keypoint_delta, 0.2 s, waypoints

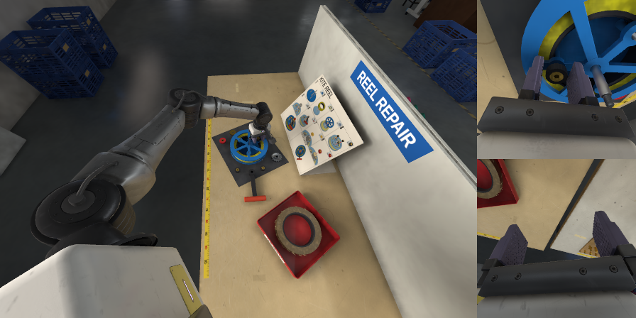R 398 380 -190, 0 100 0, 61 0 -79, 94. L 103 673 509, 0 100 0, -94 0 -34, 36. Head 52 60. Camera 741, 0 87 49, 100 0 0

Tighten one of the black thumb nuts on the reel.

R500500500 L500500500517500476483500524 E499500
